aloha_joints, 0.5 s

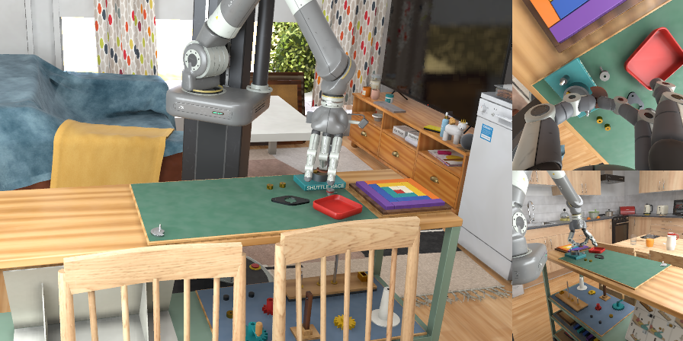R joints -69 29 -10 105 -9 50 42, 331 495 920, 6 0 -100, 100 5 6, 1, tips 0 -15 157, 30 98 175, 0 9 159, -30 102 173. Torso joints 743. Base. Camera 1932 750 1494, -90 -26 -35, -29 95 6
[-1.210, 0.512, -0.171, 1.832, -0.166, 0.880, 0.738, 0.00, 0.000, -0.015, 0.157, 0.030, 0.098, 0.175, 0.000, 0.009, 0.159, -0.030, 0.102, 0.173, 0.743, 0.000, 0.000, 0.000]

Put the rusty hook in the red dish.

[-1.211, 0.787, -0.367, 1.427, -0.053, 1.141, 1.310, 0.00, 0.000, -0.012, 0.156, 0.030, 0.094, 0.177, 0.000, 0.004, 0.157, -0.030, 0.094, 0.176, 0.743, 0.000, 0.000, 0.000]
